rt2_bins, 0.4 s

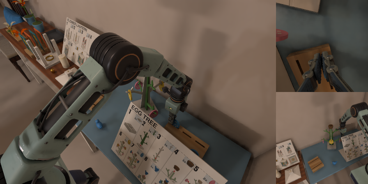R 607 -61 69, 1 -5 -100, 100 10 0, 5. Base. Camera 189 -236 780, 45 47 -76, 73 -68 1

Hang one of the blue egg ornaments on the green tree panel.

0 107 125 186 130 127 157 255 128 128 128
